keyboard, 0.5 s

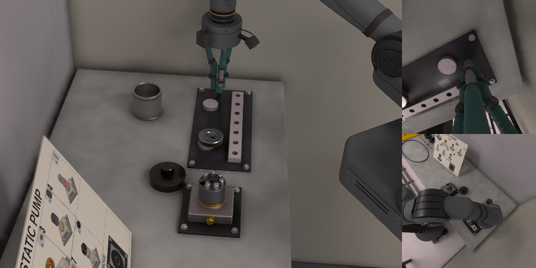R 75 985 1468, 0 100 0, -20 0 98, 10. Camera 1880, 2 62 79, 100 -3 0

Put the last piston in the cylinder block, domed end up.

> a1 r19 s10 x4
